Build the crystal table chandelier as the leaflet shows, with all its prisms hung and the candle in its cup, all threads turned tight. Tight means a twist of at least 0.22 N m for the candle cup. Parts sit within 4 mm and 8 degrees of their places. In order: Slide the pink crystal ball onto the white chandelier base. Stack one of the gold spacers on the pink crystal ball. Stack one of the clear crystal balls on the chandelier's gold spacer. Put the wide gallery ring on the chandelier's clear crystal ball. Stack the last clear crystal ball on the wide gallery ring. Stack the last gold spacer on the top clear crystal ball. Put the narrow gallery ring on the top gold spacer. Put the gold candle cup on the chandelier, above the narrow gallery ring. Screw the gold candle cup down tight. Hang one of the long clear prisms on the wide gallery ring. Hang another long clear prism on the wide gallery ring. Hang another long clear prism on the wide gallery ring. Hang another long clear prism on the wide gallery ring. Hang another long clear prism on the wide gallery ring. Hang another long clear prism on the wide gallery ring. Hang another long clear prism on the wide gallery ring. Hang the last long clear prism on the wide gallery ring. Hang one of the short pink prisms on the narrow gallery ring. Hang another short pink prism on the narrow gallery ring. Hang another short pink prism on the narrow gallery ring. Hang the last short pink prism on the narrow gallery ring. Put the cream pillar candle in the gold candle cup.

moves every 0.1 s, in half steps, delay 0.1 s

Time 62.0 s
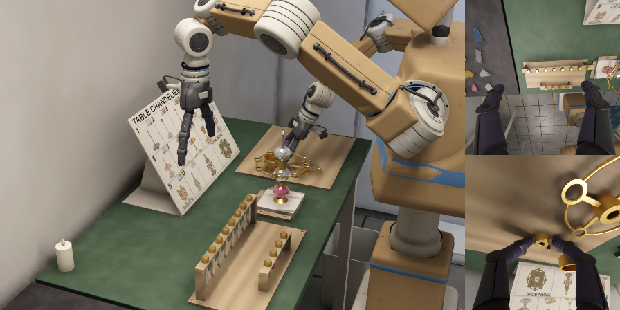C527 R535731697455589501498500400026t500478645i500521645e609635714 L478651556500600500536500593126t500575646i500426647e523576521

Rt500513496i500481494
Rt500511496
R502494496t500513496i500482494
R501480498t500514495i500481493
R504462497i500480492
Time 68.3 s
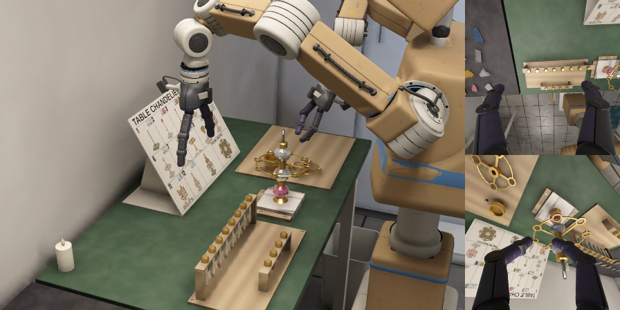C527 R544689650456589491519500402029t500477645i500522646e586603700 L478651555500600500536500593126t500575646i500426647e523577521

R526568585500482500500
R524570580502482501500t500499500
R523570574502482501500i500501500e588550529
R521568569502482501500e570534518
R518564565501484503500
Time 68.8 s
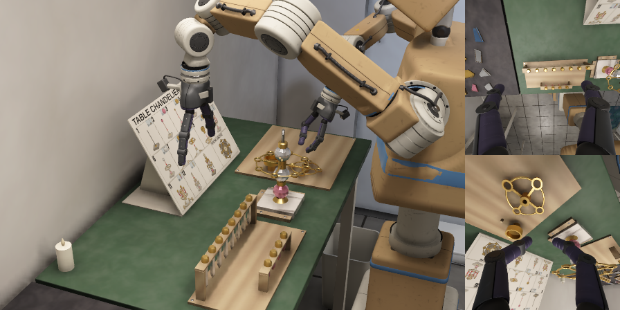C527 R550708671458589484534500406034t500474646i500525647e614622716 L478651556500600500536500593126t500575646i500426647e523577521

R513550549501488503500
R510534532500492500500
R507512513500496500500
R504502502
hold
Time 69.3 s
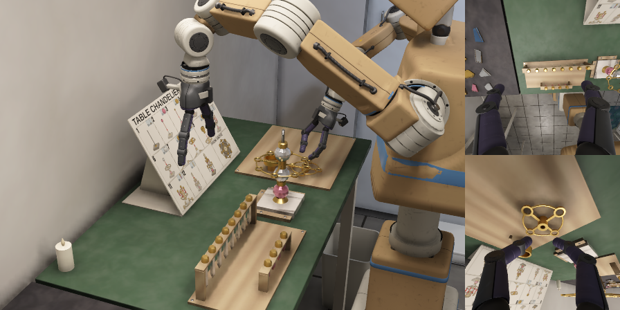C527 R552718681459589481542500409034t500474646i500525647e623627718 L478651556500600500536500593126t500575646i500426647e523576521

hold
hold
R500496496
R499494493
hold
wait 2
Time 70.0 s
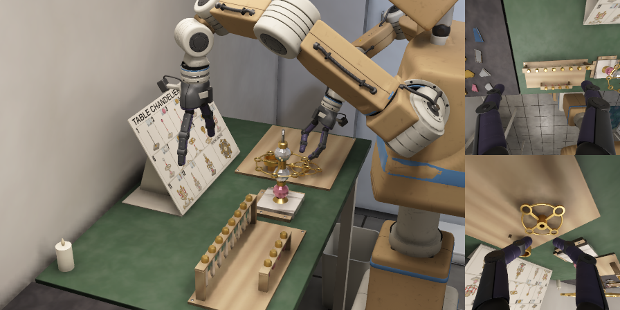C527 R552718681459589481542500409034t500474646i500525647e622627718 L478651556500600500536500593126t500575646i500426647e523576521

R501508498
R499522497
R499534497
R501540498
R502534496
